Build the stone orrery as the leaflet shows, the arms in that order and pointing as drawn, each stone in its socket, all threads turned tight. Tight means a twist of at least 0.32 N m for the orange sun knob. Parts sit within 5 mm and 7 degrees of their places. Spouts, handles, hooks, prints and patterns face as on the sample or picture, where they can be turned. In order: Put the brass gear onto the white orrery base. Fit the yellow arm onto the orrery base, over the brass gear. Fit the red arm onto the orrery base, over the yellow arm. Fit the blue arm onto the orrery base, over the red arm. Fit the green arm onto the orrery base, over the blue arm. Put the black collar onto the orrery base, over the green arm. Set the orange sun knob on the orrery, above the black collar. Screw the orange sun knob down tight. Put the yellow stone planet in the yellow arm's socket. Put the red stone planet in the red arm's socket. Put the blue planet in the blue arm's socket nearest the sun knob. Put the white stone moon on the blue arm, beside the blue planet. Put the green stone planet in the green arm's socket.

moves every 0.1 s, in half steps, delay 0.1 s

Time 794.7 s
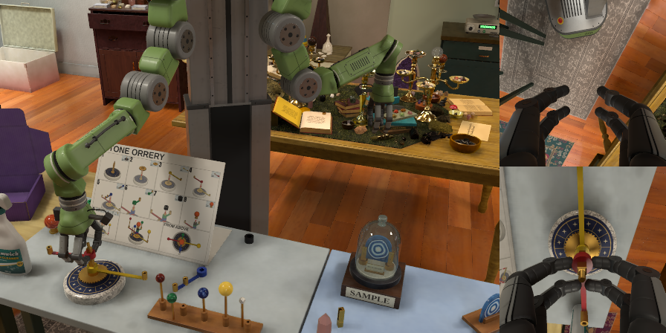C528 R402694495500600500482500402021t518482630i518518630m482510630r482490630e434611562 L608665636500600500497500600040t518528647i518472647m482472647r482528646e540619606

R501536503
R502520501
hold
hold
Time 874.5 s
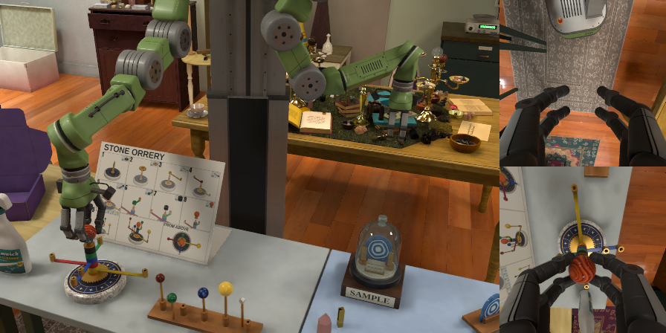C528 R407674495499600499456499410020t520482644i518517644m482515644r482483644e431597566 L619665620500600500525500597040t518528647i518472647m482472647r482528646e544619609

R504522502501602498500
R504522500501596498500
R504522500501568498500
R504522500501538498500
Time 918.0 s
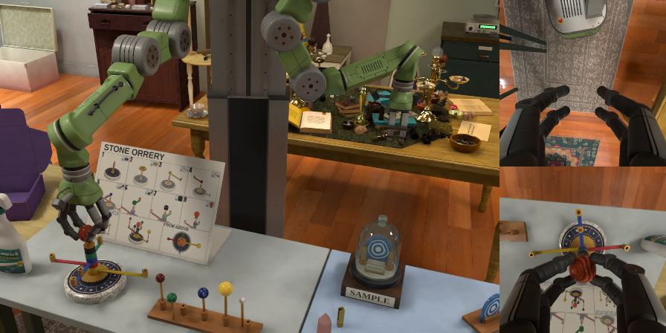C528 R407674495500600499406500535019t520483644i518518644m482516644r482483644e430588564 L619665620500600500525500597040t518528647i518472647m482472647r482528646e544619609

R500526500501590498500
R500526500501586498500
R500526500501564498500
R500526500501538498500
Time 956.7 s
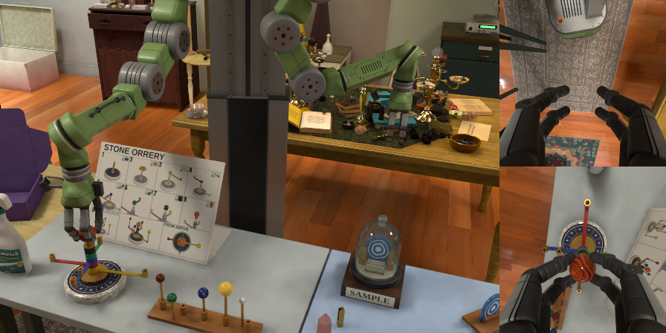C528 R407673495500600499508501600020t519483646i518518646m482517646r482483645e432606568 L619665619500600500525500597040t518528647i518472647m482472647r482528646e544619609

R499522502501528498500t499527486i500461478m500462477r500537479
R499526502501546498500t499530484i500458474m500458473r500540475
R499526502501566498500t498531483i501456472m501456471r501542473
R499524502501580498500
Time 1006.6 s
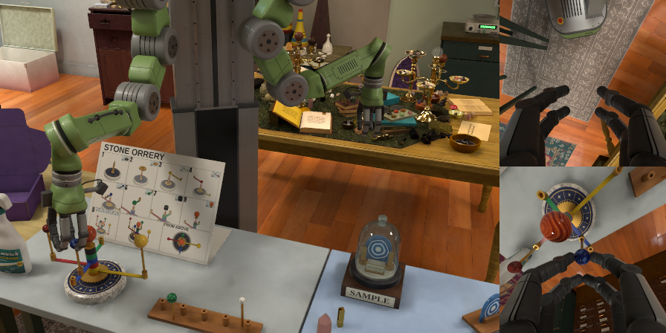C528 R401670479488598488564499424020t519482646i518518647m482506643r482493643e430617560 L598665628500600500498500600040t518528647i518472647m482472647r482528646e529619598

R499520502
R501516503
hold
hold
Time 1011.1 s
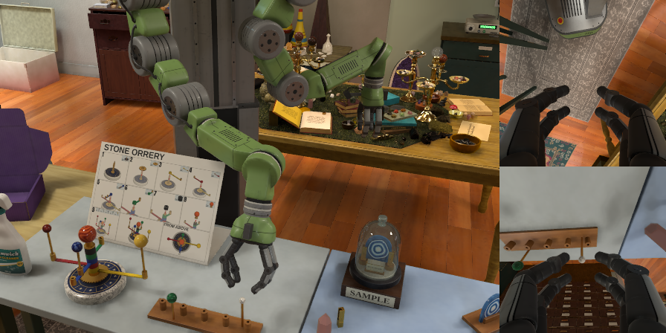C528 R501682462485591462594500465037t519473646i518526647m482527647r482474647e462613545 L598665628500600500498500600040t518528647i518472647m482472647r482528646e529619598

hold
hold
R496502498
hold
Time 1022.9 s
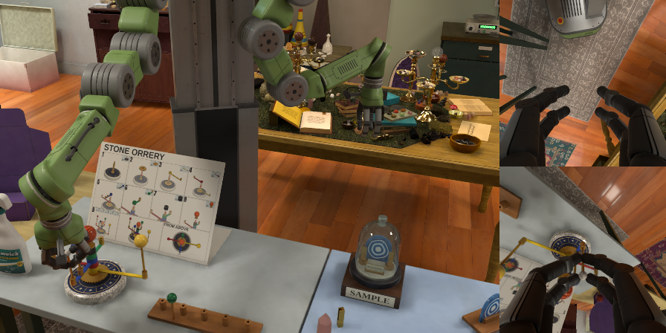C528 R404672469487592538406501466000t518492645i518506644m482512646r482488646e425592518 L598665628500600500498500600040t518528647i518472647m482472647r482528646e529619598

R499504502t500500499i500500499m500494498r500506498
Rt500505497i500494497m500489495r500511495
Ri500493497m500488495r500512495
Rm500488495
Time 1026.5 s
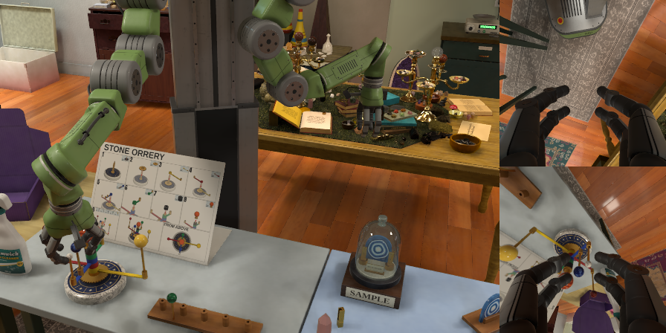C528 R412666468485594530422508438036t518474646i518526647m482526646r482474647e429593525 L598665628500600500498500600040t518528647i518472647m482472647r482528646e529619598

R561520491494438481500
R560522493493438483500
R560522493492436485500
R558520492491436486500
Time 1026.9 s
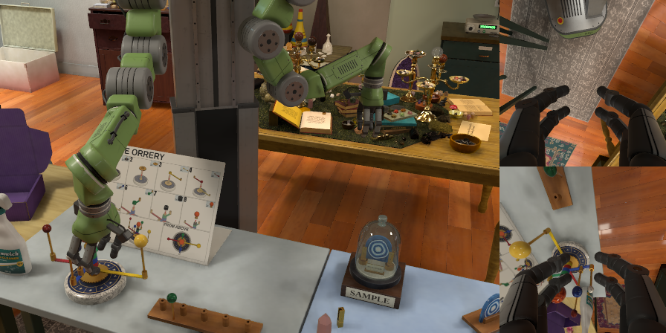C528 R425670466486597518461511409036t518474646i518526647m482526646r482474647e435599531 L598665628500600500498500600040t518528647i518472647m482472647r482528646e529619598

R558520492493434487500
R557522494494434490500
R557522494493436492500
R557522494492436494500
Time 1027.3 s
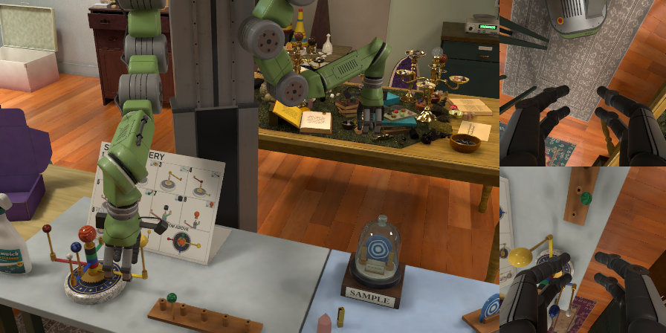C528 R438675463487599507510508401036t518474646i518526647m482526646r482474647e439604536 L598665628500600500498500600040t518528647i518472647m482472647r482528646e529619598

R556520491490434497500
R557522494492434498500
R556522493491438500500
R548524493492442503500
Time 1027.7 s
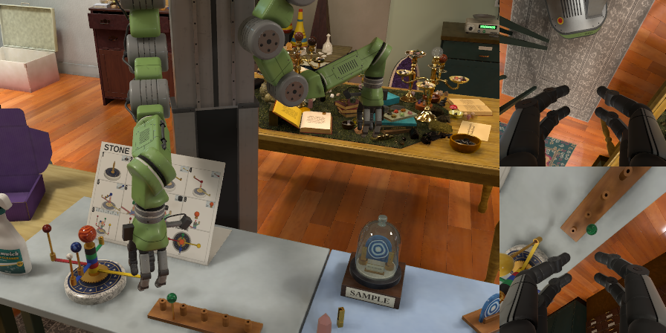C528 R451679461488599494555502417036t518474646i518526647m482526646r482474647e443609540 L598665628500600500498500600040t518528647i518472647m482472647r482528646e529619598

R539526495494450503500
R527524496495462502500
R514516498496480500500
hold
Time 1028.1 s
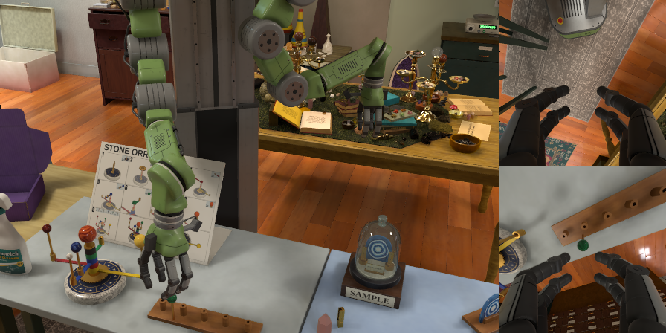C528 R457684460488598487577501436036t518474646i518526647m482526646r482474647e445612542 L598665628500600500498500600040t518528647i518472647m482472647r482528646e529619598

hold
hold
hold
R497520501
R496540503
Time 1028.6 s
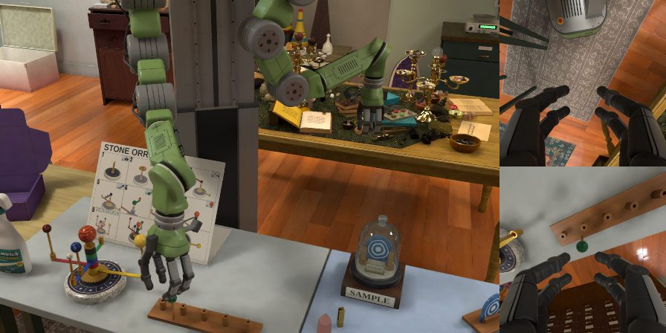C528 R457684460489598486577500436036t518474646i518526647m482526646r482474647e445612542 L598665628500600500498500600040t518528647i518472647m482472647r482528646e529619598

R498544504
R499536502
R499522502
hold
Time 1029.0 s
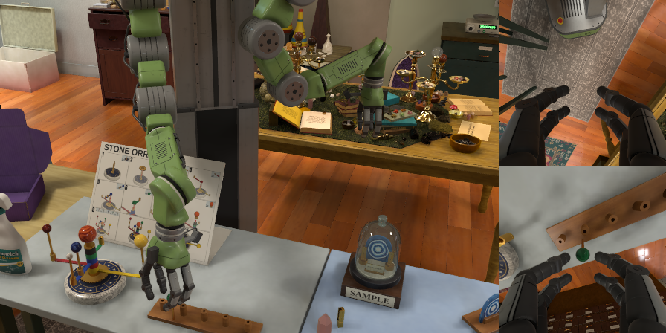C528 R457693460488598487576501436036t518474646i518526647m482526646r482474647e445613541 L598665628500600500498500600040t518528647i518472647m482472647r482528646e529619598

hold
R499502502
Rt500502500i500497500m500498500r500503500
Rt500508500i500492500m500492500r500509500
Rt500504500i500498500m500498500r500502499
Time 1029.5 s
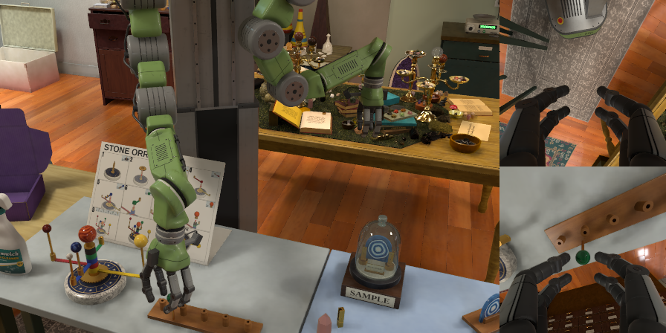C528 R457693460489598487576500436034t518475646i518525646m482525646r482475647e445613541 L598665628500600500498500600040t518528647i518472647m482472647r482528646e529619598

Rt500504499i500493498m500493498r500507498
Rt500501500i500498500m500498500r500503500
Rt500504500i500496500m500496500r500504500
Rt500503501i500497501m500498501r500503501
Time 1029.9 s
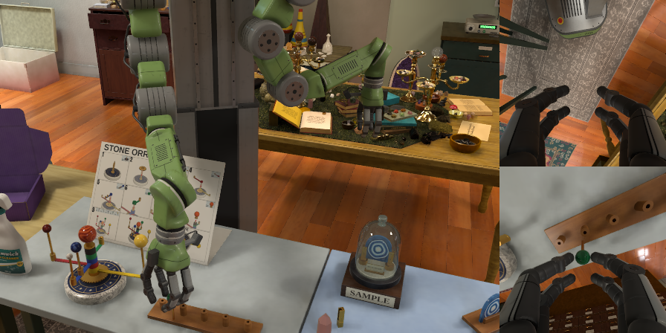C528 R457693460489598487576500436023t518480646i518519646m482519646r482482646e445613541 L598665628500600500498500600040t518528647i518472647m482472647r482528646e529619598

Rt500504500i500496500m500496500r500503500
Rt500501499i500497499m500499499
Rt500504498i500493497m500494498r500506497
Rt500508497i500488495m500490496r500511496
Rt500509497r500510496
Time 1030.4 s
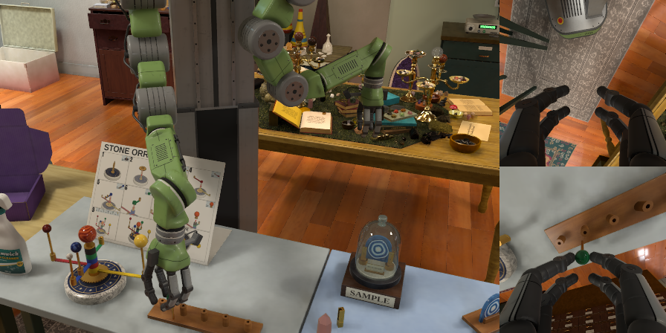C528 R457693460489598487576500436019t518482646i518517646m482514645r482487645e445613541 L598665628500600500498500600040t518528647i518472647m482472647r482528646e529619598

R499498502t500510497i500488496m500492497r500508497
R499484502i500487496m500496499
R497468501r500503499
R496454500501506498500
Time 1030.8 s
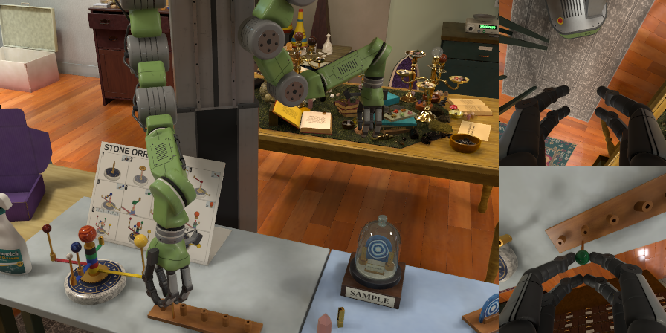C528 R457690460489598486576500436018t518483646i518517646m482507643r482494643e445613542 L598665628500600500498500600040t518528647i518472647m482472647r482528646e529619598

R492448503502514496500
R474444502501534494500
R454450506502554492500
R443456511504566493500
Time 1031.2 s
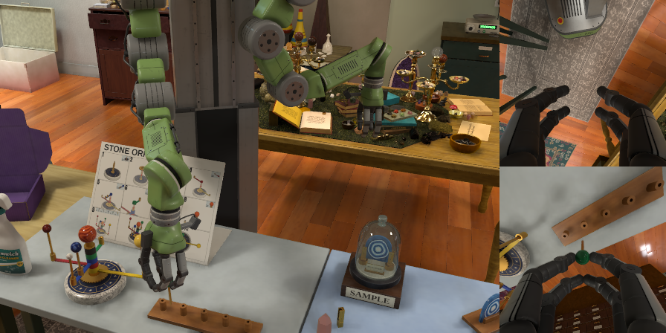C528 R453679460490599489563498422018t518483646i518517646m482507643r482494643e442609542 L598665628500600500498500600040t518528647i518472647m482472647r482528646e529619598

R436462519504568493500
R436466528504568493500
R439468536503570495500
R442468547504570497500
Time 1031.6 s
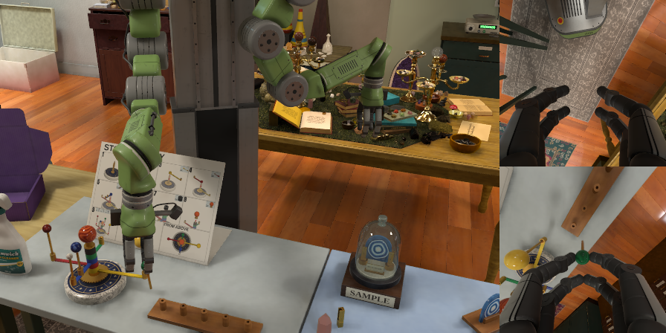C528 R440670465492600496517497401018t518483646i518517646m482507643r482494643e438606545 L598665628500600500498500600040t518528647i518472647m482472647r482528646e529619598

R446470557505570498500
R449472564505570498500
R451476569507570499500
R452480576506570501500
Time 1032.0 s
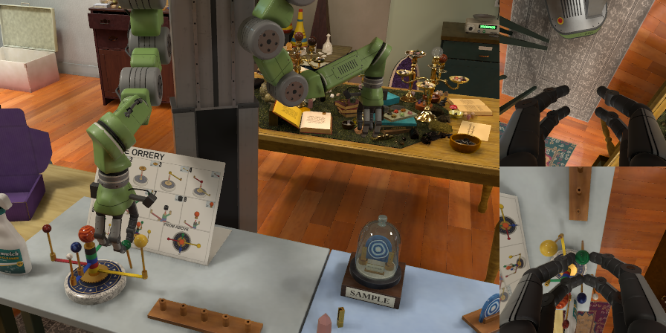C528 R429663478494600503465500407018t518483646i518517646m482507643r482494643e434602555 L598665628500600500498500600040t518528647i518472647m482472647r482528646e529619598

R452482579507570504500e493490553
R452486581507570504500
R452490581507570504500
R452496579508568506500
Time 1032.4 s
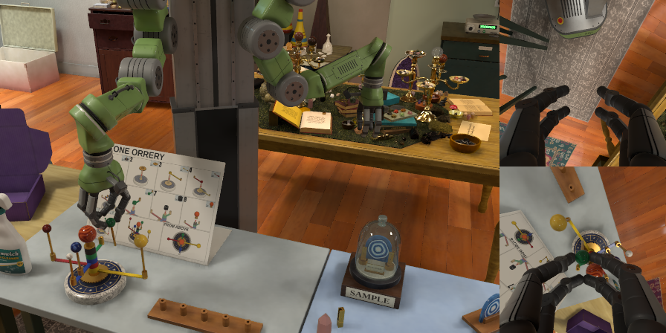C528 R418659495496599510422503437018t518483646i518517646m482507643r482494643e433600567 L598665628500600500498500600040t518528647i518472647m482472647r482528646e529620598

R455502574508562506500
R465512559506552505500
R499504502500500500500
L500504500
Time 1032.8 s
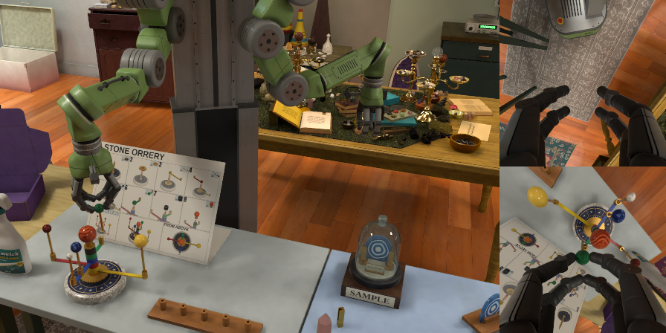C528 R413658504497599513408502461018t518483646i518517646m482507643r482494643e433598571 L598665628500600500498500600040t518528647i518472647m482472647r482528646e529619598

R500504504502500501500 L500502500
hold
hold
R499502502500500500500
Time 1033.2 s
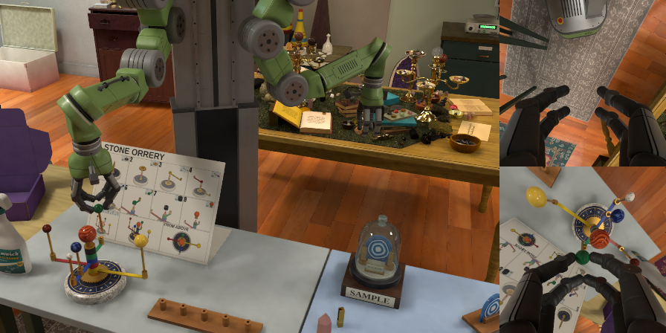C528 R412658504496599513408502461018t518483646i518517646m482507643r482494643e433598571 L598665628500600500498500600040t518528647i518472647m482472647r482528646e529619598

hold
hold
L500502500
hold
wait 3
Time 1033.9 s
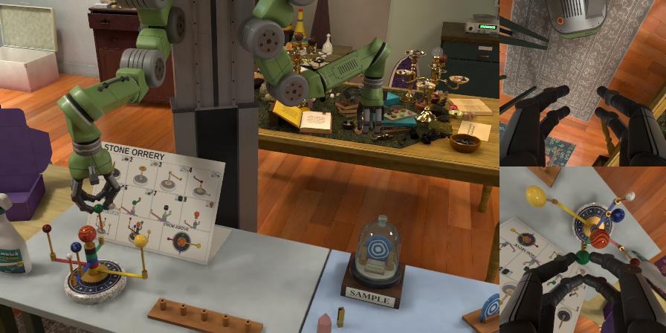C528 R412658504496599513408502461018t518483646i518517646m482507643r482494643e433598570 L598665628500600500498500600040t518528647i518472647m482472647r482528646e529619598

hold
R501502498500498500500
R510502485498486499500
R513500480496482498500
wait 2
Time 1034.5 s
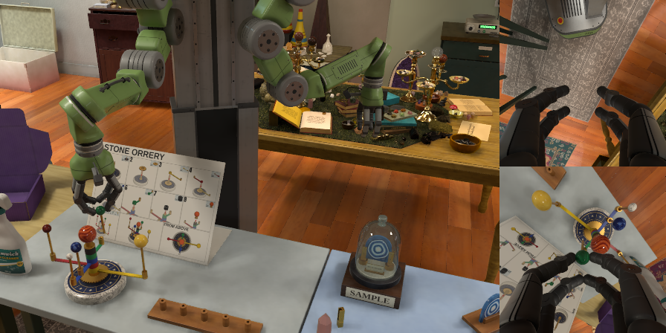C528 R414658501496599512411502454018t518483646i518517646m482507643r482494643e433598569 L598665628500600500498500600040t518528647i518472647m482472647r482528646e529619598

R497502501 B499500500
R497502496 B498501500
R496502491 B496503500
R495502488 B494504500
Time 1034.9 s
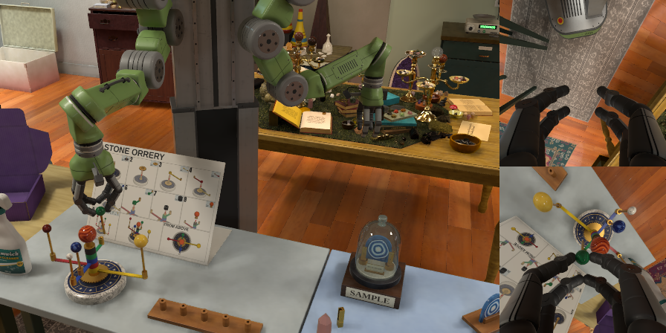C528 R414658501496599512411502454018t518483646i518517646m482507643r482494643e433598569 L598664628500600500498500600040t518528647i518472647m482472647r482528646e529619599

R494502486 B492505500
R493500483500500500500 B491506500
R490500479 B489507500
R490500475 B488507500
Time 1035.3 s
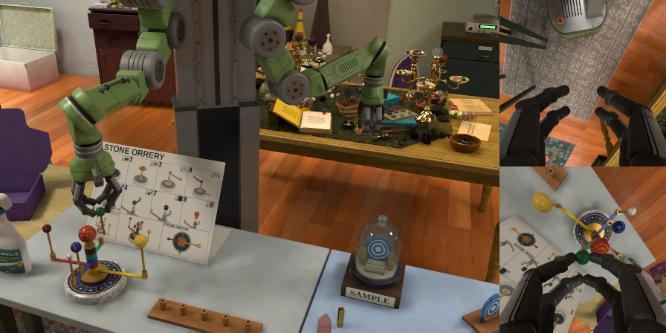C528 R414658501496599512411502454018t518483646i518517646m482507643r482494643e433598568 L599664633500600500498500600040t518528647i518472647m482472647r482528646e531619603

R489500474 B487508500
R489502474 B487508500
R490502472 B487508500
R491500470 B487508500
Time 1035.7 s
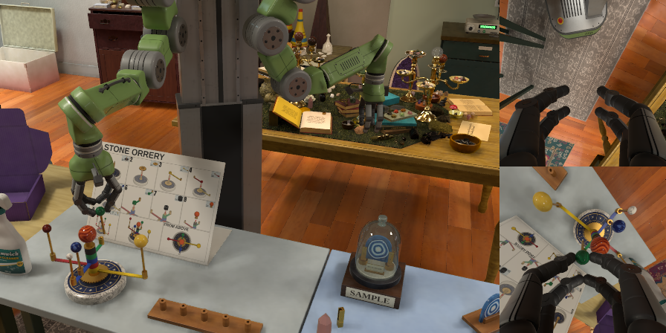C528 R414658501496599512411502454018t518483646i518517646m482507643r482494643e434598568 L602665639500600500498500600040t518528647i518472647m482472647r482528646e533619610

R490502472 B488508500
R490502475 B488508500
R491502478 B489507500
R492502480 B490506500
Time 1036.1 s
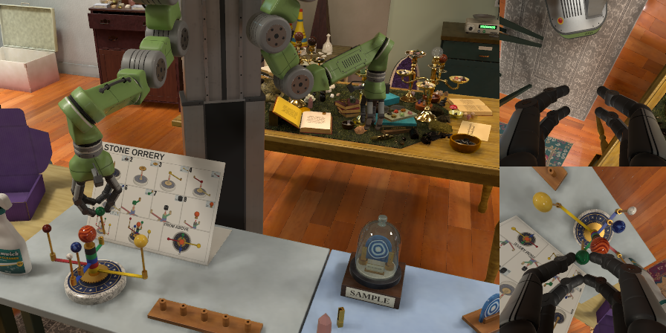C528 R414658501496599512411502454018t518483646i518517646m482507643r482494643e435597568 L604665645500600500498500600040t518528647i518472647m482472647r482528646e535619616

R493500483 B492505500
R494502486 B494504500
R496502491 B496503500
R497502496 B497501500
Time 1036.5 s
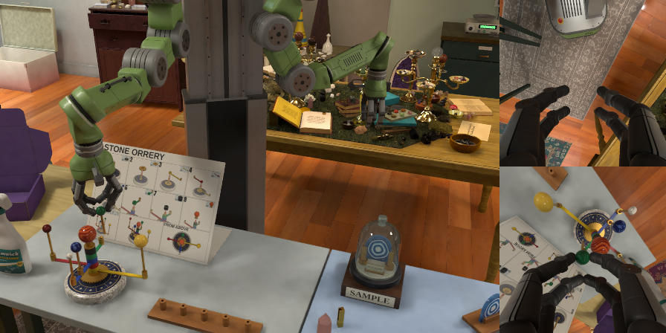C528 R414658501496599512411502454018t518483646i518517646m482507643r482494643e435597568 L605665649500600500498500600040t518528647i518472647m482472647r482528646e537619619

R499502497
R498502499
hold
hold
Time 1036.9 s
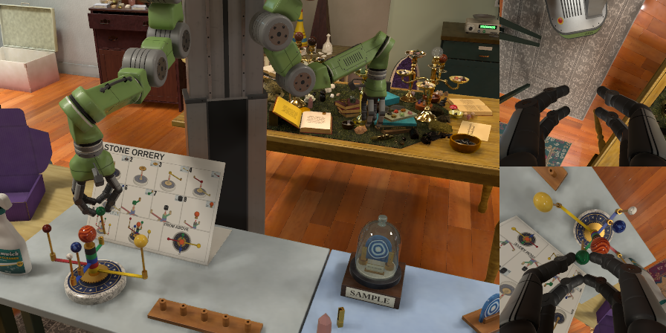C528 R414658501496599512411502454018t518483646i518517646m482507643r482494643e435597568 L605665649500600500498500600040t518528647i518472647m482472647r482528646e536619619

hold
R494500524501520503500
R486502545504538505500
R479512550504542505500
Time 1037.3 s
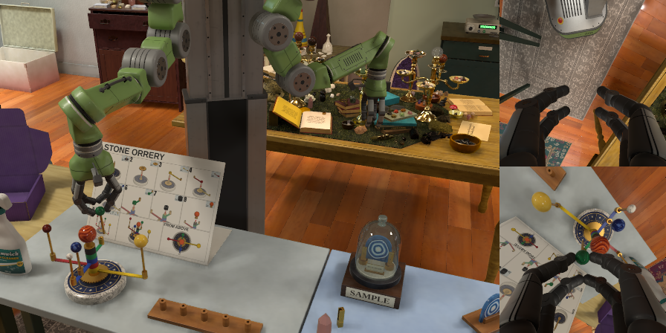C528 R413658504496599513407501463018t518483646i518517646m482507643r482494643e435596571 L605665649500600500498500600040t518528647i518472647m482472647r482528646e536619619

R476520542504534505500
R483516525504520502500
hold
hold
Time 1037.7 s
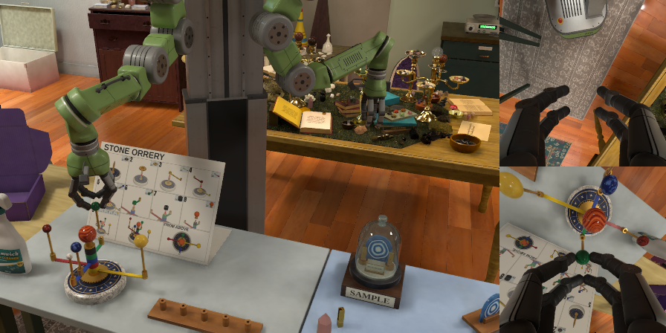C528 R409661511497599517402500483018t518483646i518517646m482507643r482494643e434596574 L605665649500600500498500600040t518528647i518472647m482472647r482528646e536619619

hold
R501518503502500501500
R501534503
R501536503
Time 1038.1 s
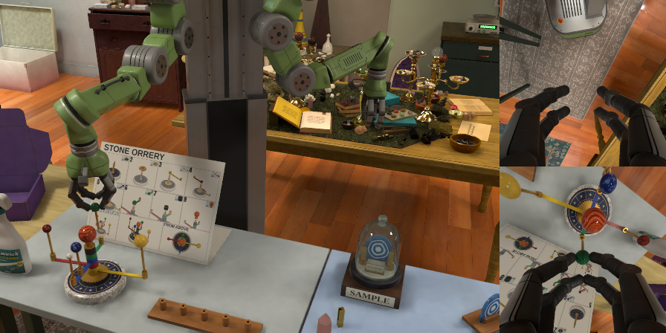C528 R409663511497598518402500483018t518483646i518517646m482507643r482494643e434598573 L605665649500600500498500600040t518528647i518472647m482472647r482528646e536619619

R499528502501500498500
R500522500
R500518500
R501512503
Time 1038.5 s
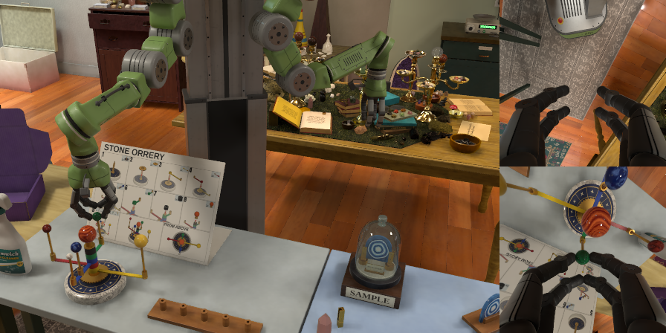C528 R409669511498598519401501483018t518483646i518517646m482507643r482494643e434600573 L605665649500600500498500600040t518528647i518472647m482472647r482528646e536619619

hold
hold
hold
R499504502
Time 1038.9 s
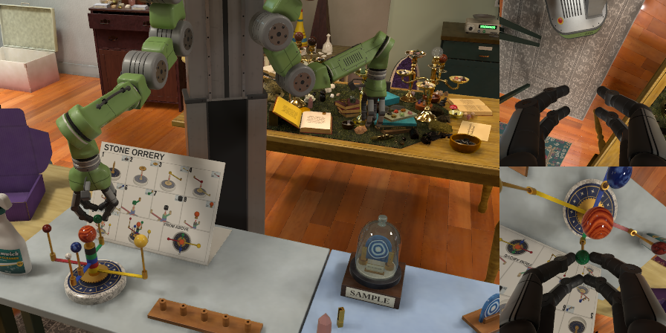C528 R409670511498598518401501483018t518483646i518517646m482507643r482494643e434600573 L605665649500600500498500600040t518528647i518472647m482472647r482528646e536619619

R499512502
R499518502
R500514500
R500506500
